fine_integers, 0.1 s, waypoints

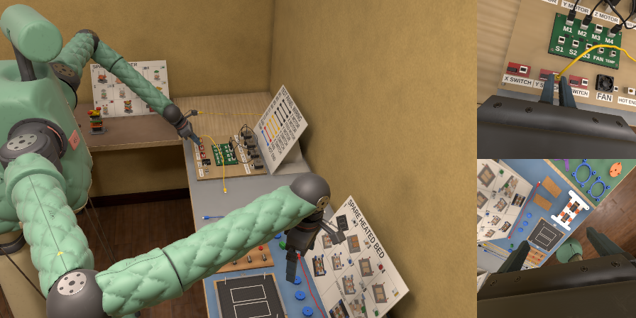R 728 -595 434, 0 0 -100, -65 -76 0, 110. L 602 581 58, 58 -1 -82, -1 -100 0, 11. Base. Camera 424 -1307 1246, 17 81 -56, 98 -19 2
72832,-59468,43434,-29497,10794,6,11000,60238,58092,5841,29849,-172,9524,1067,0,0,0

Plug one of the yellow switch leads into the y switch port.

72844,-59468,43421,-29497,10792,16,11000,60917,58092,4349,29861,-149,9518,0,-4,0,0
